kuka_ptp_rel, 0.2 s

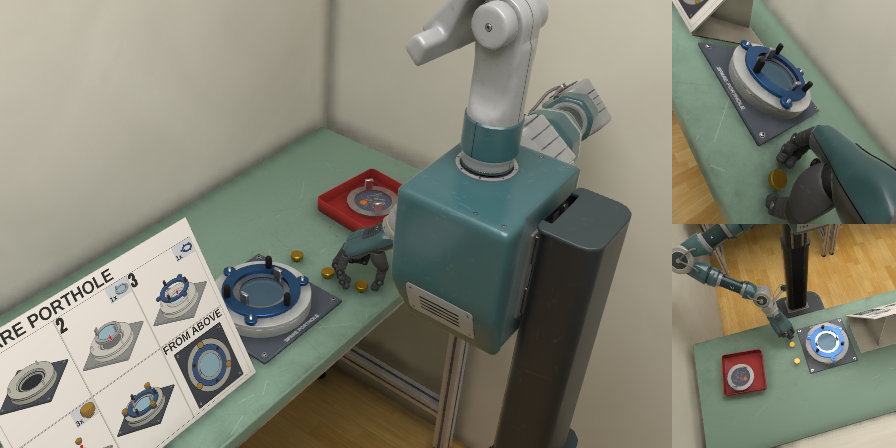R joints 36 75 -83 128 15 -38 57, 364 -189 19, 1 0 -100, 89 45 1, 40, tips 15 20 124, 23 74 125, 6 75 125, -10 40 66, -22 39 60. Torso joints 793. Base. Camera -365 871 1112, 48 -64 -60, -78 -62 3

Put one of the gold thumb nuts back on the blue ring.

PTP_REL {A1 -0.34, A2 -0.28, A3 -0.01, A4 -0.41, A5 -0.50, A6 0.20, A7 0.24}
